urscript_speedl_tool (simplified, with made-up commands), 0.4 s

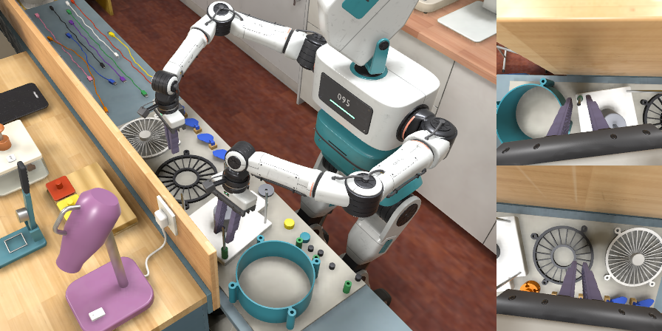R -235 1155 1185, 0 100 0, -54 0 84, 14. L -59 1130 826, -18 97 -18, -71 0 70, 34. Base. Camera 1272, 0 72 69, 100 -1 0

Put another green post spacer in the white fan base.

right: speedl(in_tool([0.000, 0.000, 0.000, 0.00, 0.00, 0.00]), a=5)
right: rq_move(228)
left: speedl(in_tool([0.012, -0.035, -0.125, 0.01, 0.00, -0.03]), a=5)
left: rq_move(188)
set_base([0.000, 0.000, 0.000])
